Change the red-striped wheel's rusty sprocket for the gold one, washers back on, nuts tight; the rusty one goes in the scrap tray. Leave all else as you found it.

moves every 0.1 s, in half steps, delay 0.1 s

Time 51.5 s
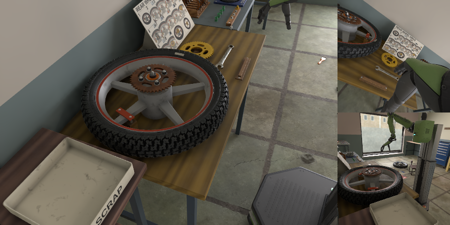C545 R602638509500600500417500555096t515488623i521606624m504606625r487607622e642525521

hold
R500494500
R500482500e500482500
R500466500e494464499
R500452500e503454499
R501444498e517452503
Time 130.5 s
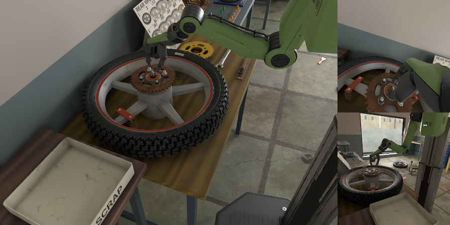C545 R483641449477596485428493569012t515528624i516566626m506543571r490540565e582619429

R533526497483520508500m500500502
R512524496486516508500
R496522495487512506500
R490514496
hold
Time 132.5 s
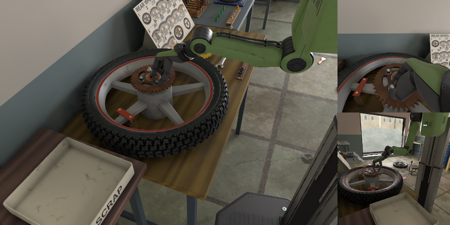C545 R483653444459587471442500582007t515530624i516562626m506543574r490541566e590621424

Ri500498500
Rt500503499i501494498
Rt501514496i503483494m500500498r500500498
Rt502523491i505474489m500500497r500500497
Rt503526489i505472487m500500497
Rt502527489i505472487m500500497r500500497
R501500498501498498500m500500497r500500497
R498500499507492493500t502524491i505474489m500500497
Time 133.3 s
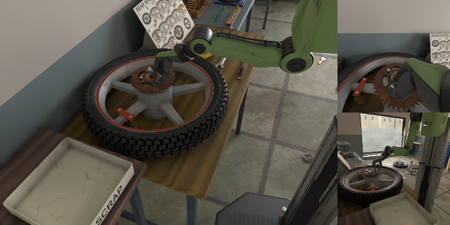C545 R483653444459587471442500582003t516533624i516559626m506543570r490541561e590621424

R497498498511486486500t502521492i504477490m500500497r500500497
R495498497512484484500t501514495i503484494m500500497
R495500497512484484500t500512496i502486495m500500497r500501497
R497500498513482487500t501513496i503485495m500500497
R498500496513482487500t501517495i503482493m500500497r500501498
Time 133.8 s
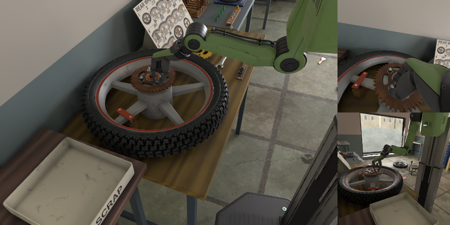C545 R483653444475594477431499573004t516532624i516559626m506544565r490541557e584620424

R498500496512482488500t500513496i502487495m500501498r500501498
R498500496511484490500t501515495i502483493m500501498
R498500496511484490500t502518494i503481492m500501499r499501499
R498500496511484490500t502520493i504478491
R498500496511482490500t502523491i505475489
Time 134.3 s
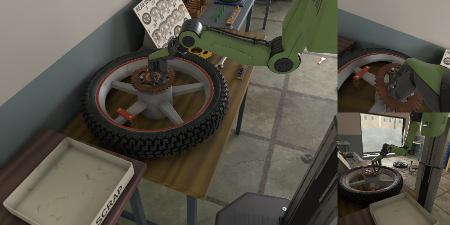C545 R483653444487598484421500561004t516533624i516559625m507545563r489543555e580620424

R498500496511482493500t502526490i505473488
R498500496511484493500t503527489i506472487
R499500497510484495500
R499500497510484495500
R499500497510482495500
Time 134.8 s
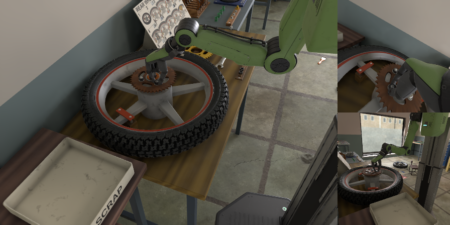C545 R482653444495600492412499548004t515533624i516559626m507545563r489543555e578620423

R499500497510482495500
R499500497510484495500
R499500497510484495500
R499500497509484496500t502520492i504478491
Rt500507498i501492498
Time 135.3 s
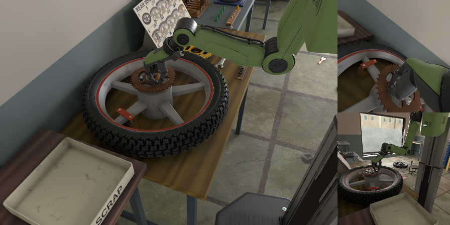C545 R482653444500600502406499534004t515533624i516559626m507545563r489543555e576620423

R501500498500500500500t500499500i500501500
R500500500497504501500t500498500i498502500
R500500500497504501500t501500500i500499500
R496500502497506501500t501499500i500500499
R495500504497506501500t501495500i500506499m500500501r500500501
